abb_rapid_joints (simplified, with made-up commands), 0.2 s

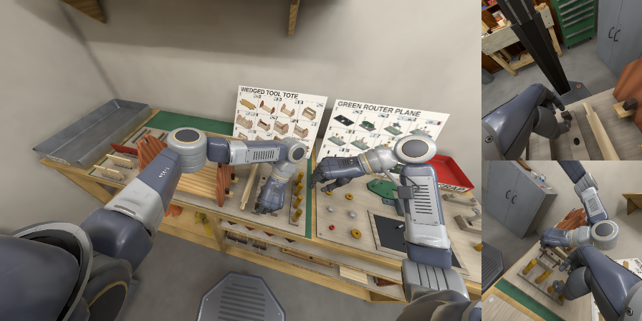R joints 55 49 -48 95 91 -105 -57, 424 -197 173, 0 18 -98, 4 98 18, 11, tips 15 29 124, 15 66 125, 7 43 74, -10 40 66, -21 39 59. L joints -8 79 -97 57 108 -105 -109, 387 -15 71, 10 27 -96, 100 -4 9, 11, tips 15 -29 124, 15 -66 126, 7 -44 74, -10 -40 66, -21 -39 59. Torso joints 626. Base. Head 9 49. Camera 112 10 624, 65 10 -75, 15 -99 0
T_ROB_R: MoveAbsJ [54.5,48.9,-48.3,95.0,90.8,-105.0,-57.5], v10, fine, tool0;
T_ROB_R: g_MoveTo 11.1;
T_ROB_R: Set_thumb [15.1,28.5,124.1];
T_ROB_R: Set_index [14.8,65.8,125.3];
T_ROB_R: Set_middle [6.7,43.4,74.5];
T_ROB_R: Set_ring [-9.9,39.9,65.8];
T_ROB_R: Set_little [-21.5,39.2,59.4];
T_ROB_L: MoveAbsJ [-8.1,79.5,-96.8,56.8,107.8,-105.3,-109.4], v10, fine, tool0;
T_ROB_L: g_MoveTo 11.0;
T_ROB_L: Set_thumb [15.1,-28.6,123.9];
T_ROB_L: Set_index [15.3,-65.5,125.6];
T_ROB_L: Set_middle [6.5,-43.7,74.2];
T_ROB_L: Set_ring [-10.1,-40.3,65.9];
T_ROB_L: Set_little [-21.1,-39.3,59.1];
Set_torso [626.0];
Set_base [0.0,0.0,0.0];
Set_head [8.7,48.7];

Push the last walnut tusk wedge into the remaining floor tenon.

T_ROB_R: g_MoveTo 11.2;
T_ROB_R: Set_thumb [14.8,28.5,123.9];
T_ROB_R: Set_index [14.3,65.9,125.1];
T_ROB_R: Set_middle [6.6,43.0,74.1];
T_ROB_R: Set_little [-21.3,39.2,59.1];
T_ROB_L: MoveAbsJ [-8.1,79.5,-96.8,56.8,107.7,-105.2,-109.5], v10, fine, tool0;
T_ROB_L: g_MoveTo 10.1;
T_ROB_L: Set_thumb [15.1,-29.2,124.0];
T_ROB_L: Set_index [15.2,-63.0,125.6];
T_ROB_L: Set_middle [6.5,-44.0,73.8];
T_ROB_L: Set_ring [-10.1,-40.4,65.9];
T_ROB_L: Set_little [-21.6,-39.4,58.6];
